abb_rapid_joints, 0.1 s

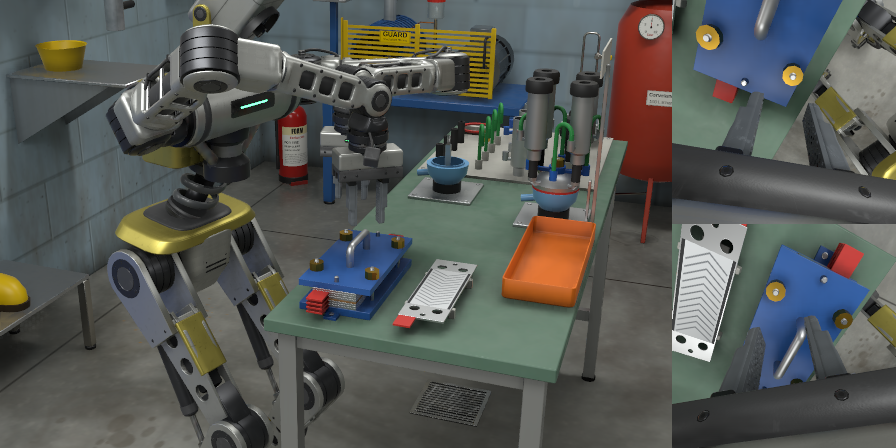R joints 123 17 -117 102 -60 70 109, 396 -36 153, -1 0 -100, -60 -80 0, 38. L joints 93 34 -82 134 99 -95 -141, 273 88 138, 0 0 -100, -88 -47 0, 38. Torso joints 323. Base. Camera 1244 -1231 708, -57 74 -36, 80 61 0
T_ROB_R: MoveAbsJ [122.9,16.8,-116.9,102.2,-60.5,70.0,109.1], vmax, fine, tool0;
T_ROB_R: g_MoveTo 38.0;
T_ROB_L: MoveAbsJ [93.4,34.3,-82.5,134.4,98.5,-94.9,-141.5], vmax, fine, tool0;
T_ROB_L: g_MoveTo 38.0;
Set_torso [323.3];
Set_base [0.0,0.0,0.0];

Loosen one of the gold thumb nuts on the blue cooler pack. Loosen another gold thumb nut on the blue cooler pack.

T_ROB_R: MoveAbsJ [124.5,16.1,-121.3,102.4,-59.2,66.5,130.7], vmax, fine, tool0;
T_ROB_L: MoveAbsJ [92.9,29.4,-82.3,133.7,98.2,-94.8,-146.5], vmax, fine, tool0;
